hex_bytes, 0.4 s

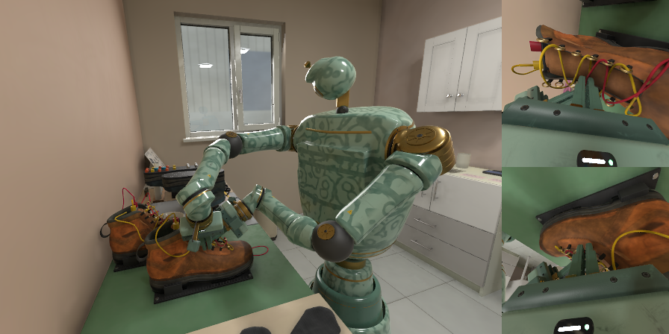R -145 378 616, -2 89 45, -98 7 -19, 4. L -147 377 651, -80 50 -32, 49 86 12, 4. Base. Camera 1280, -1 22 97, 100 3 0

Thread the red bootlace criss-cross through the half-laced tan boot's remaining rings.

800800800800800800FFF8058038088037F77F3D44800800800
